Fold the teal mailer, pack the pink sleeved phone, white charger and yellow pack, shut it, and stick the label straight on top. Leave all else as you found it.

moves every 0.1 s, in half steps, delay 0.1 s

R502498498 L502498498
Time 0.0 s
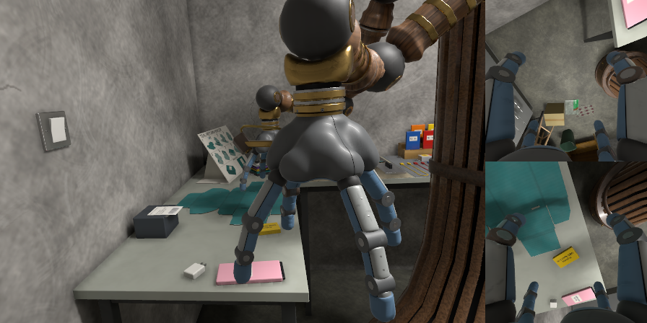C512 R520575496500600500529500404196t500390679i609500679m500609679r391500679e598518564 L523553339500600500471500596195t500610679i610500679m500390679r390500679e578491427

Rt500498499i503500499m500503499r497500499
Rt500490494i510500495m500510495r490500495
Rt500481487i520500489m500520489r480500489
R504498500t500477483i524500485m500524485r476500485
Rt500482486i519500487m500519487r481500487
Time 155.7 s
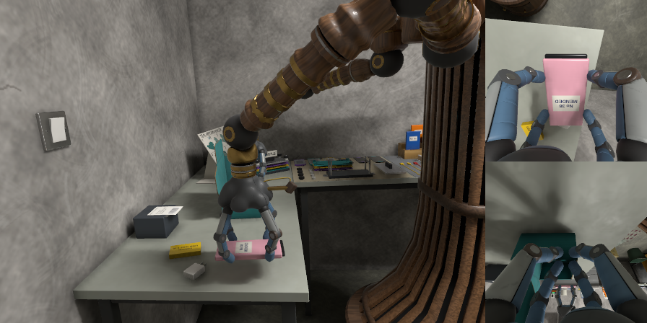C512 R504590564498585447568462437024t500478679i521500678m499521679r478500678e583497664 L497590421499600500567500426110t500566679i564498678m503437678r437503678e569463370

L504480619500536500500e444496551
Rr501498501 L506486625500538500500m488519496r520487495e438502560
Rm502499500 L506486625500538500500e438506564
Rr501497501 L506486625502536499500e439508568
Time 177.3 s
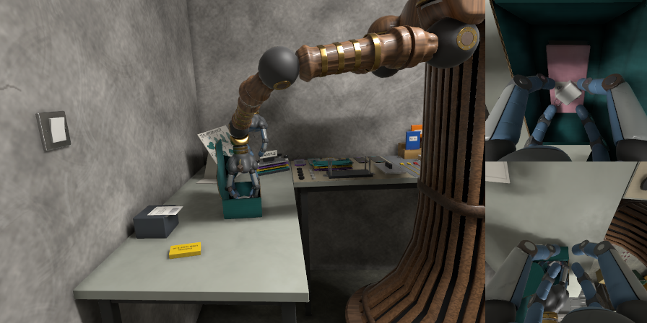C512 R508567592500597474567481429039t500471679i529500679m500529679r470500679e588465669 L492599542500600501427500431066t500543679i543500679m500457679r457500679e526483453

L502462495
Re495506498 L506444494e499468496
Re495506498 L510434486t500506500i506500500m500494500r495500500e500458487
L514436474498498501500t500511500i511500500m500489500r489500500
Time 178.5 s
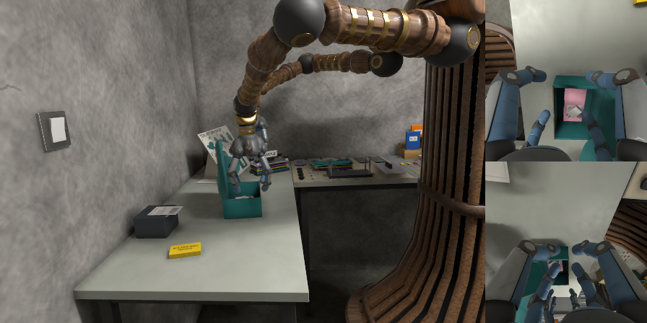C512 R508567592500597474567481429039t500471679i529500679m500529679r470500679e588465669 L499578501499600500431500427109t500564679i564500679m500436679r436500679e537462411

L486500380500496500500e541500422
L481500384500496500500e540502431
L466506397500496500500e530508452
L445512415498496501500e516516473
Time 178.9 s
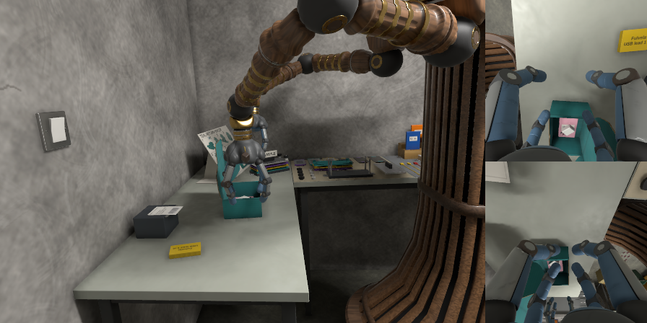C512 R508567591500597474567481429039t500471679i529500679m500529679r470500679e588465669 L496578478499600501433500426109t500564679i564500679m500436679r436500679e545461397

L424516433497494499500e496534499
L406520448e481542519
L394524458500496500500e473548533
L391526460499494503500e468552543
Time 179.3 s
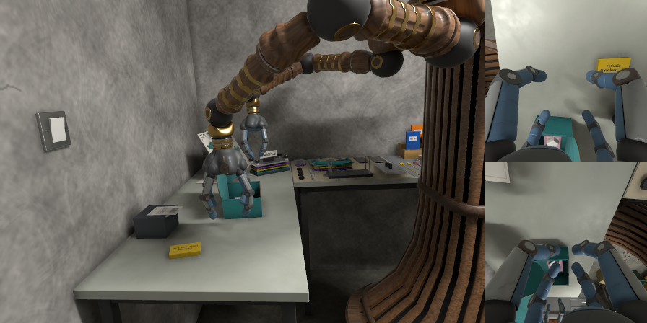C512 R508567591500597474567481429039t500471679i529500679m500529679r470500679e588465669 L476583461501600500436501423109t500565679i564500679m500436679r436500679e544470396

L391526462e465556552
L394524463499496503500e463558564
L417518469499496503500e469550557
L459508487e486526532
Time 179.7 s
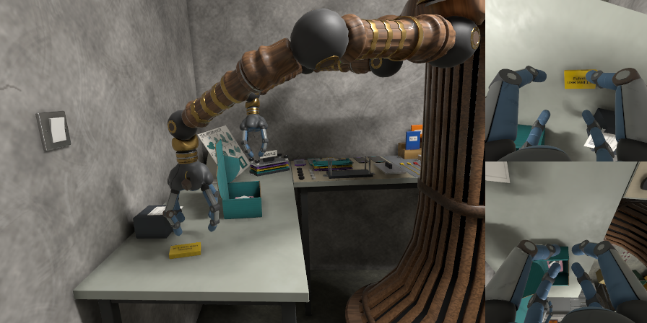C512 R508567591500597474567481429039t500471679i529500679m500529679r470500679e588465669 L452589452501600501439501421109t500565679i564500679m500436679r436500679e538481407

Le493508515
hold
hold
hold
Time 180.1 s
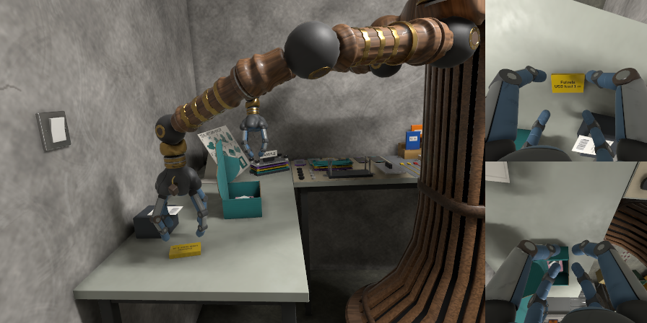C512 R508567591500597474567481429039t500471679i529500679m500529679r470500679e588465669 L450589451500600500439500421109t500565679i564500679m500436679r436500679e538481407

hold
L499498503
L501498502
L503498501
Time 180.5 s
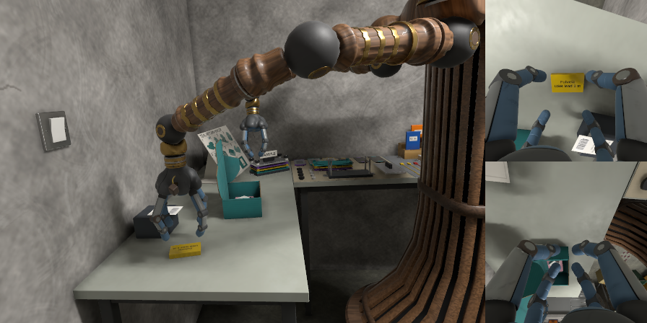C512 R508567591500597474567481429039t500471679i529500679m500529679r470500679e588465669 L449589451500600500439500421109t500565679i564500679m500436679r436500679e537481408

hold
hold
L497532499
L493562498500498500500
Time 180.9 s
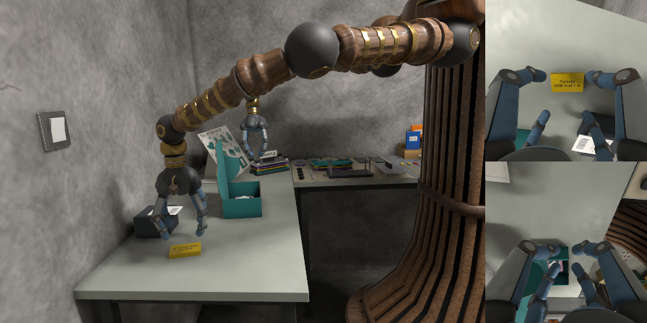C512 R508567591500597474567481429039t500471679i529500679m500529679r470500679e588465669 L449590451500600500439500421109t500565679i564500679m500436679r436500679e537481408

L496562499e492546530
L498542501t500497500i497500500m500503500r503500500
L502530499t500495500i495500500m500505500r505500500
L506528498t500495500i495500500
